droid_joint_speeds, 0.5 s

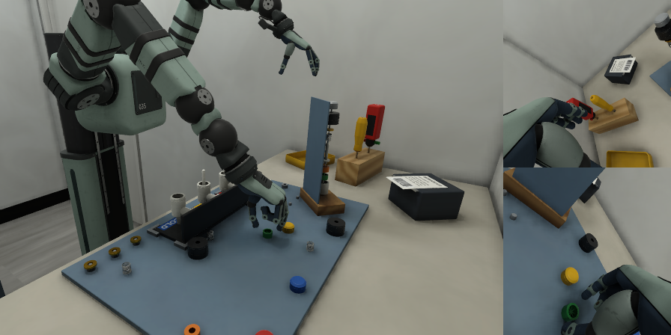R joints 131 22 0 96 -2 2 -25, 586 -301 38, 0 1 -100, 100 8 0, 22, tips 13 15 104, 13 63 106, 6 36 62, -8 34 55. L joints 158 4 27 87 30 -34 -6, 571 115 319, 0 0 -100, -100 0 0, 81, tips 13 10 103, 18 -89 104, 3 -89 105, -11 -90 102. Torso joints 651. Base. Camera 691 -817 352, -25 91 -34, 96 27 2

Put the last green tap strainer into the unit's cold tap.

[-0.06, 0.01, 0.00, -0.02, -0.02, 0.04, -0.01, 0.91, 0.001, 0.019, 0.000, 0.000, -0.018, 0.000, 0.000, 0.000, 0.000, 0.000, 0.000, 0.000, 0.00, 0.00, 0.00, 0.00, 0.00, 0.00, 0.00, 0.00, 0.000, 0.000, 0.000, 0.000, 0.000, 0.000, 0.000, 0.000, 0.000, 0.000, 0.000, 0.000, 0.000, 0.000, 0.000, 0.000]
